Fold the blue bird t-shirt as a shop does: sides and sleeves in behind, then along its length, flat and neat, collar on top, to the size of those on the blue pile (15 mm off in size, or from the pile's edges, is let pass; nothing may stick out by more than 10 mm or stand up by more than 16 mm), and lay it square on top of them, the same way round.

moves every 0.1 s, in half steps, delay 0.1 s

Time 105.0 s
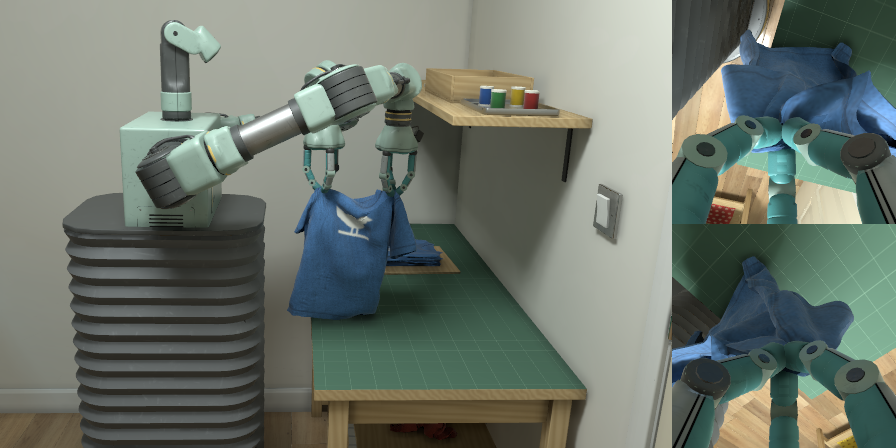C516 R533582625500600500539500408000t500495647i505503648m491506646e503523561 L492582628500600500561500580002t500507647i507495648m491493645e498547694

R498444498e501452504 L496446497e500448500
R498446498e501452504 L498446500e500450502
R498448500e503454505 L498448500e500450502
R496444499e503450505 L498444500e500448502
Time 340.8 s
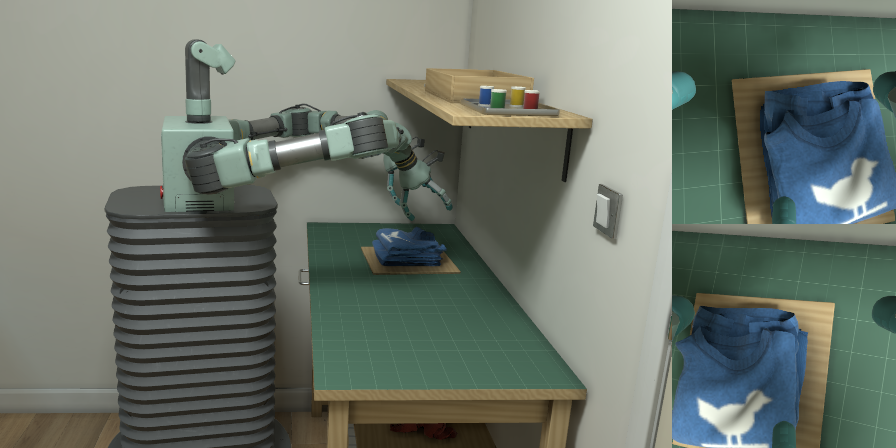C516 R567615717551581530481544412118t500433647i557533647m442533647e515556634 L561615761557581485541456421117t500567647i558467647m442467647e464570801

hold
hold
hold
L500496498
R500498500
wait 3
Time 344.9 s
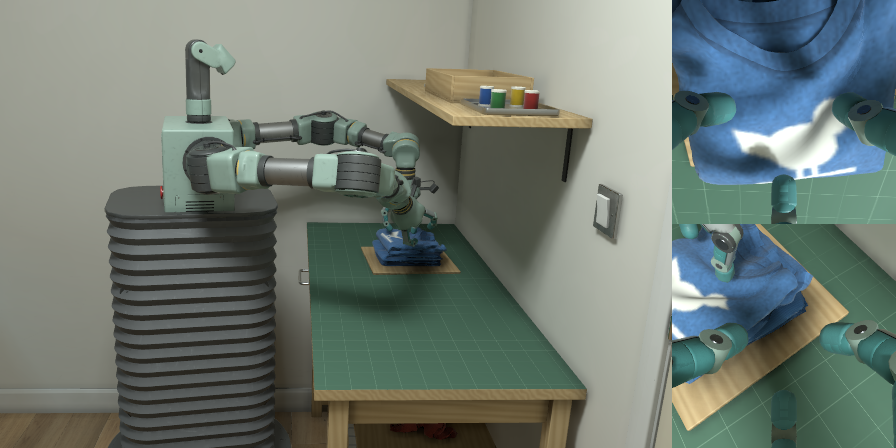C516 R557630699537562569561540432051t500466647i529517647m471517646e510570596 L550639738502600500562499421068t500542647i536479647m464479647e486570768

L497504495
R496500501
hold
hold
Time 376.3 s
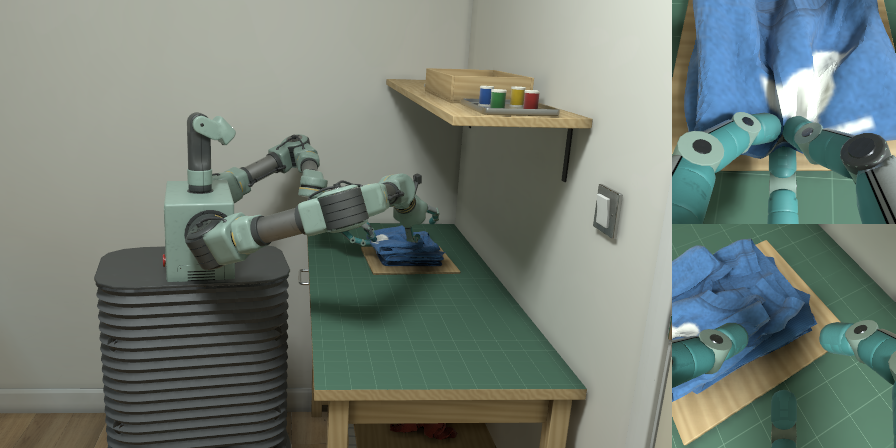C516 R558627702536558573565541436051t500466647i529517647m471517646e504589597 L526648735575566510544463418004t500508648i510495648m491494649e464593795

L490502499
hold
hold
hold
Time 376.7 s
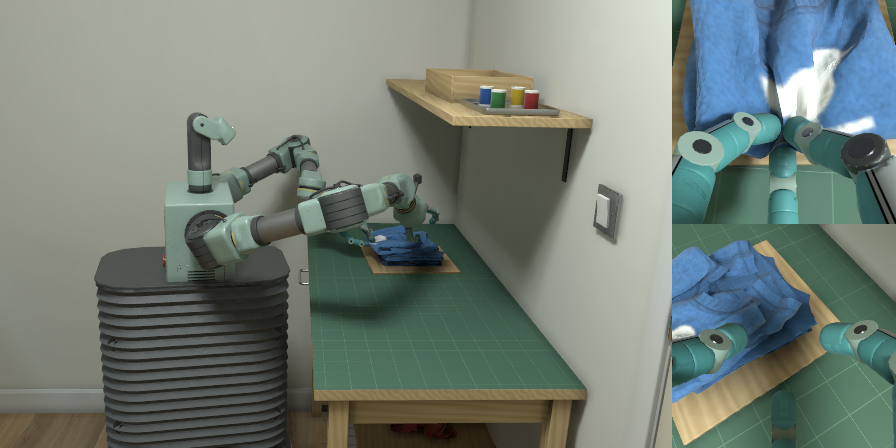C516 R558627702536558573565541436051t500466647i529517647m471517646e504589597 L525649735575566510544463418005t500508648i510495648m491494649e464593795

Lt500490495i488507493m513509492
L496498497t500499497i495502495m505504495
Lt500515499i510494498m490495498
Lt500522499i520488499m479489499
L498498500t500527499i522486500m477487499
Lt500517499i515491500m484491500
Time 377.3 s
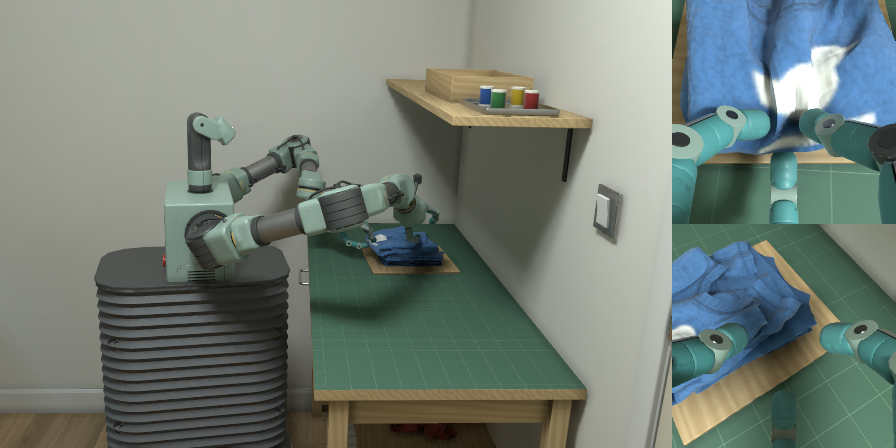C516 R558627702536558573565541436051t500466647i529517647m471517646e504589597 L524649735575566510544463418041t500528647i525486647m475486647e464593795

hold
Lt500501500i502499500m498499500
hold
L498498502
L498500502
hold
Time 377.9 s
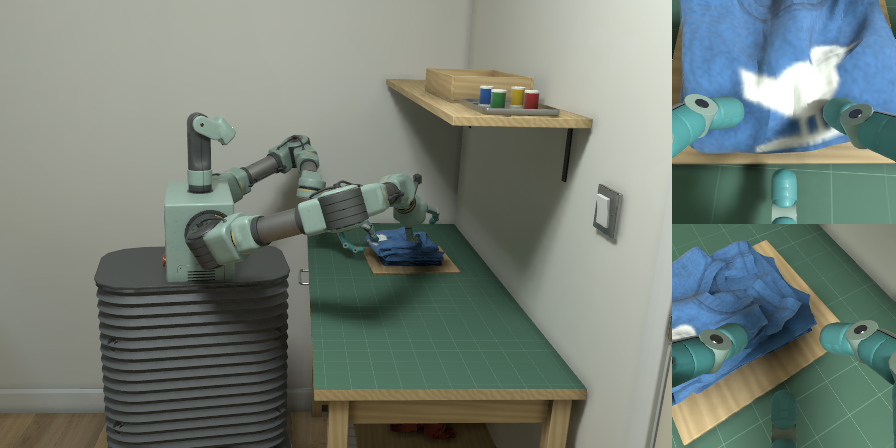C516 R558627702536558573565541436051t500466647i529517647m471517646e504589597 L525649735575566510544463418056t500536646i532482647m469482647e464594795

L496500499
L496500499
hold
L498500500
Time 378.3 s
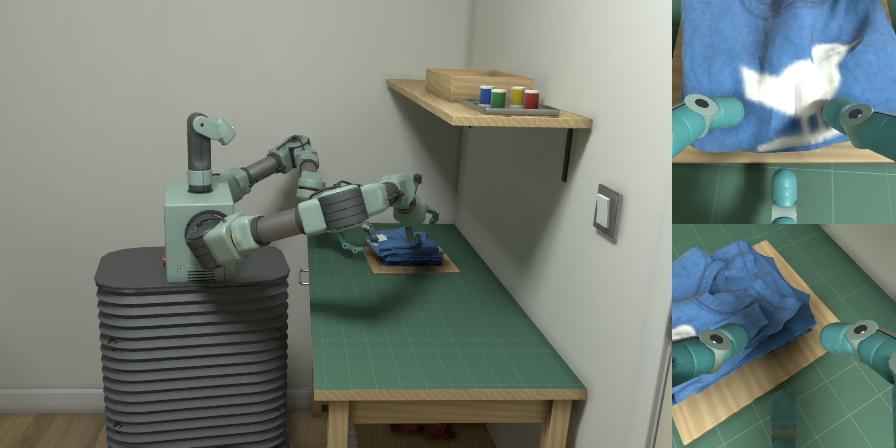C516 R558627702536558573565541436051t500466647i529517647m471517646e504589597 L524650735575566510544463418056t500536646i532482647m469482647e464594795

L498500500
L498500500
L498500500
L496500499
L496500499
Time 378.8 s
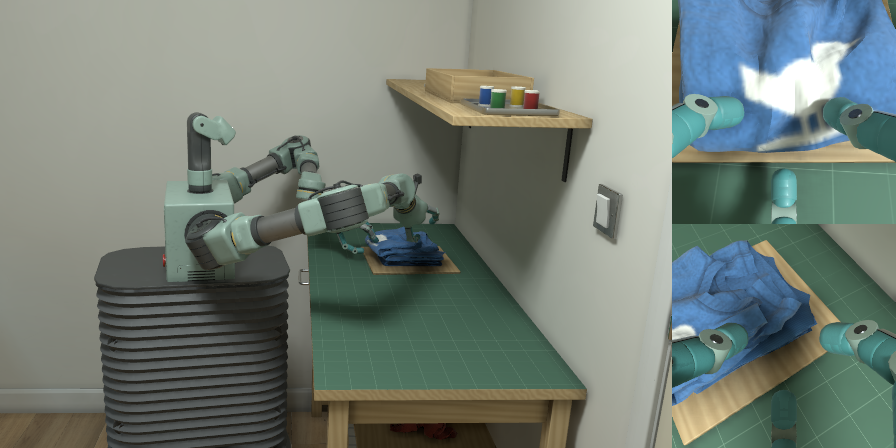C516 R558627702536558573565541436051t500466647i529517647m471517646e504589597 L524650735575566510544463418056t500536646i532482647m469482647e464594795

L496500499
L498500500
L498502500
hold
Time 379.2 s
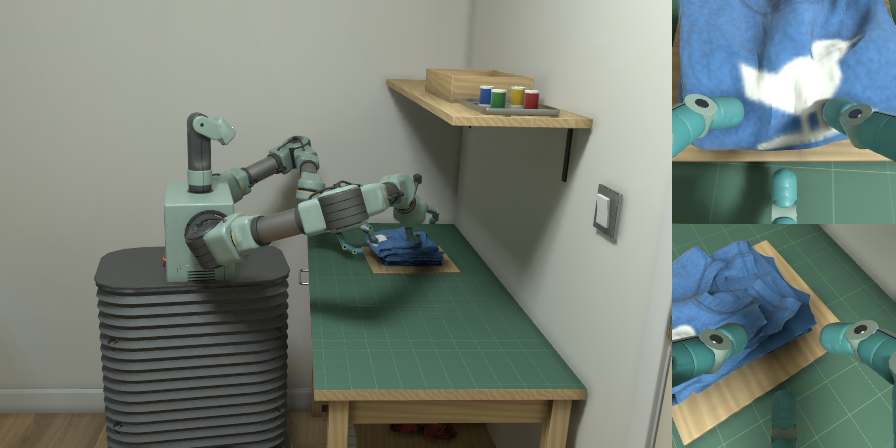C516 R558627702536558573565541436051t500466647i529517647m471517646e504589597 L524651735575566510544463418056t500536646i532482647m469482647e464594795

L496500499
L496500499
hold
hold
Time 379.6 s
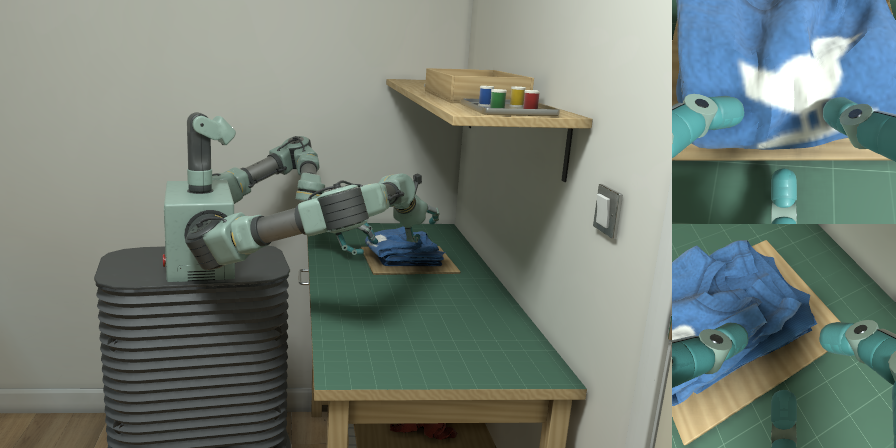C516 R558627702536558573565541436051t500466647i529517647m471517646e504589597 L524651735575566510544463418056t500536646i532482647m469482647e464595795

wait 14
L498492500
L498486500
L496476499
L496470499
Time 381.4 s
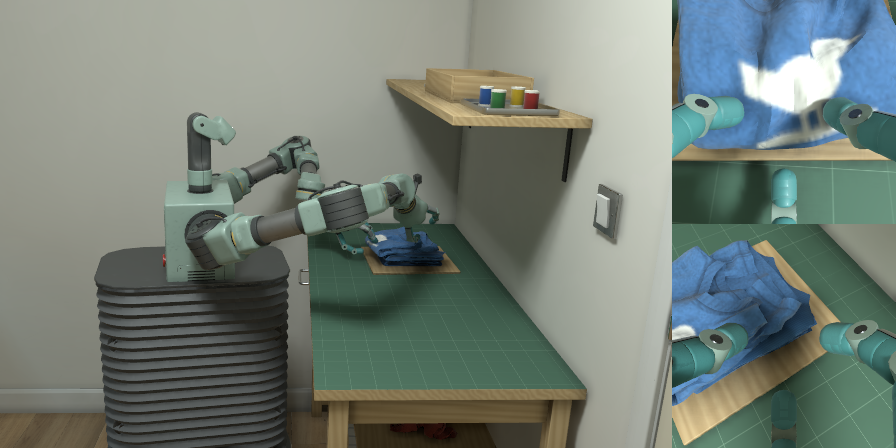C516 R558627702536558573565541436051t500466647i529517647m471517646e504589597 L524650735575566510544463418056t500536646i532482647m469482647e464594795

L496462501500500502500
L496458501
L496456501499500504500
L498456500
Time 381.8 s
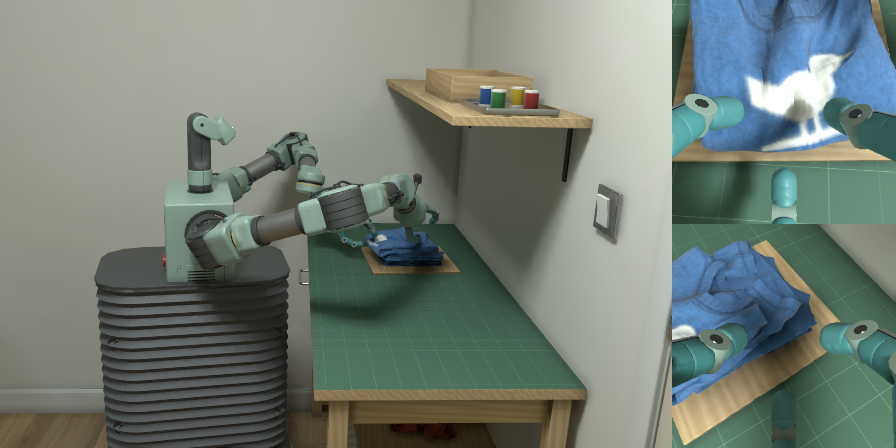C516 R558627702536558573565541436051t500466647i529517647m471517646e504589597 L523643735574567510545463418056t500536646i532482647m468482647e462590795

L498458500499500504500
L498460500e486478498
L498462500499500504500
L498466500
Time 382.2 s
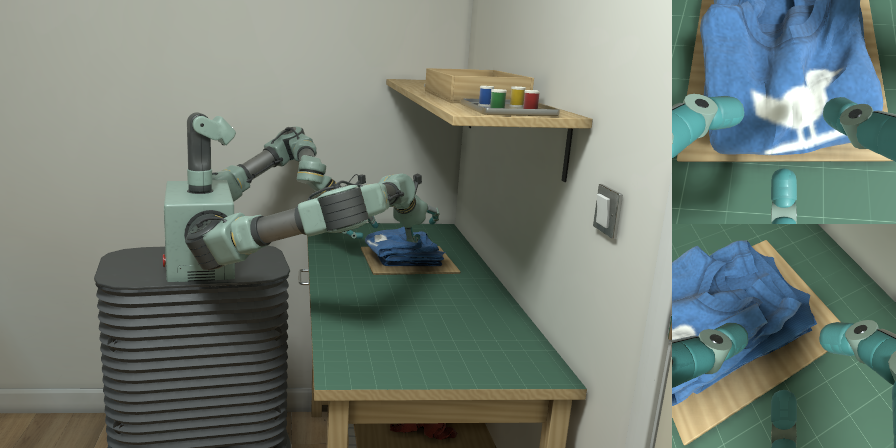C516 R558627702536558573565541436051t500466647i529517647m471517646e504589597 L523637735572568510545464419056t500536646i532482647m469482647e459586795

L498468500499502504500
L502472502499504506500
L507474505499506508500
L517476508499508508500
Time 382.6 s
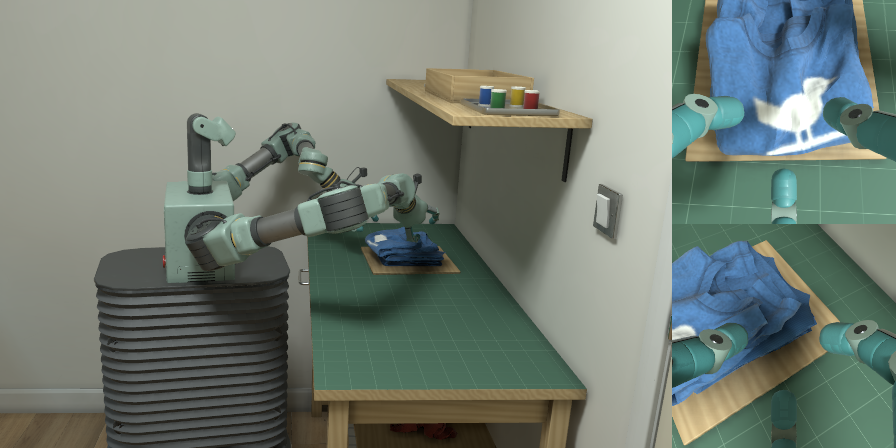C516 R558627702536558573565541436051t500466647i529517647m471517646e504589597 L524632735570571508545465418056t500536646i532482647m468482647e457584795

L525478509499510508500
L533478511499510508500
L539480513499510508500
L544480516501510508500
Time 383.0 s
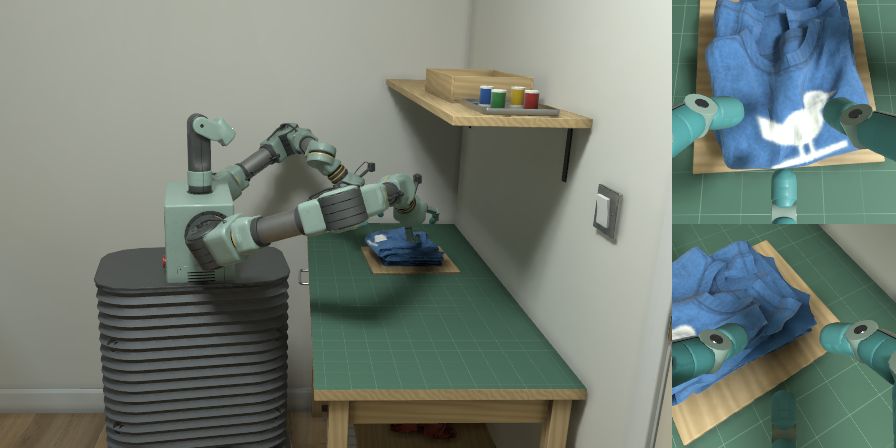C516 R558627702536558573565541436051t500466647i529517647m471517646e504589597 L529629737567574504542467416056t500536646i532482647m468482647e457584796

L548482517501510508500
L548482517501510508500
L548484517499510508500
L546484518499510508500
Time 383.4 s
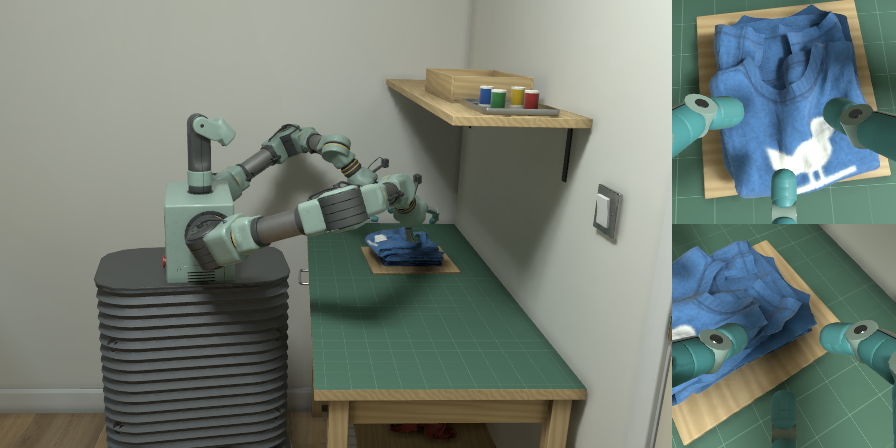C516 R558627702536558573565541436051t500466647i529517647m471517646e504589597 L538626739563578500539469413056t500536646i532482647m468482647e458585795

L542484520499510508500
L536484519499512506500
L532486520500518502500
L527486522500524498500
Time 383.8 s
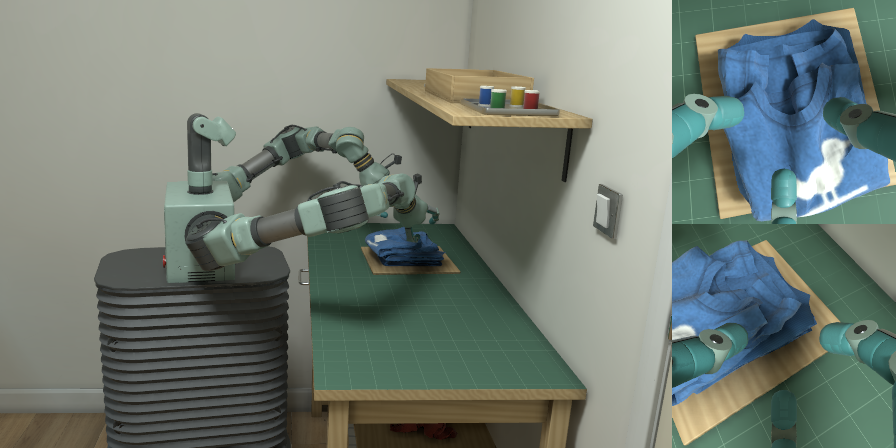C516 R558627702536558573565541436051t500466647i529517647m471517646e504589597 L544624742559580495533470411056t500536646i532482647m468482647e460587795

L525488526499528496500
L525488526499530494500
L522488529497532494500
L522490529499532494500
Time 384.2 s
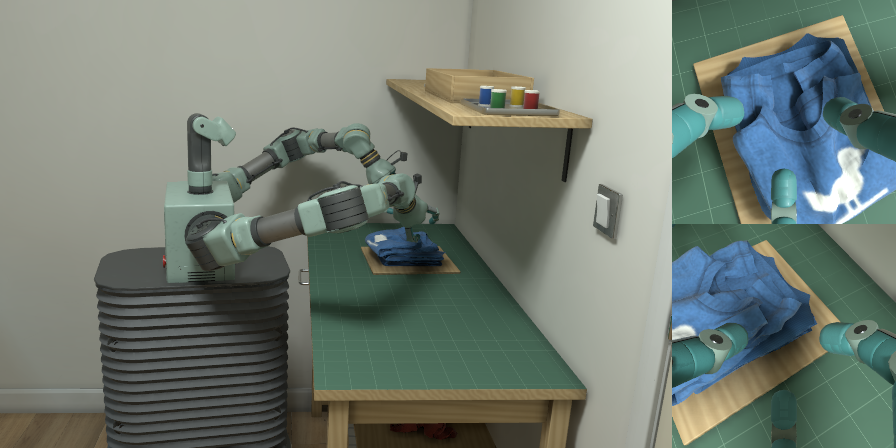C516 R558627702536558573565541436051t500466647i529517647m471517646e504589597 L550623747559579482514469406056t500536646i532482647m468482647e459590798

L520490531499530494500
L520490531499530494500
L516492528499526494500
L513492526499524496500
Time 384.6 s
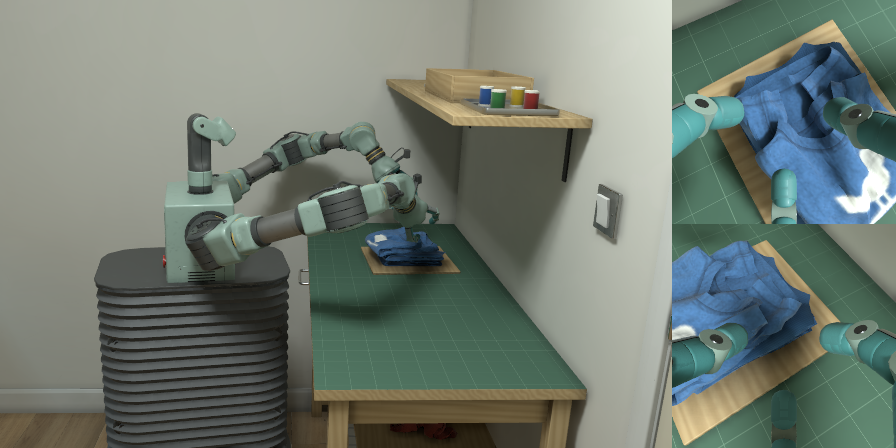C516 R558627702536558573565541436051t500466647i529517647m471517646e504589597 L553621752558577473499468405056t500536646i532482647m468482647e459594800

L509494519499518496500
L506494515498514498500
hold
L499496504
